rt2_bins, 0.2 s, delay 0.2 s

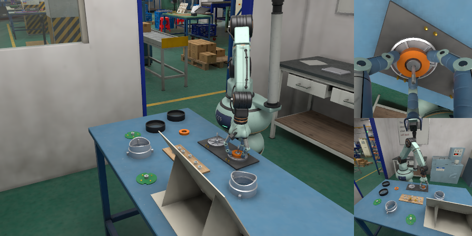R 288 389 41, 0 0 -100, -1 -100 0, 52, tips 0 -33 146, 29 17 146, -30 17 146. Base. Camera 1127 1366 749, -44 -81 -39, -88 48 0

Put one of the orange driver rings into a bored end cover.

0 128 128 128 128 128 128 117 128 127 128 129 128 128 127 129 128 128 128 128
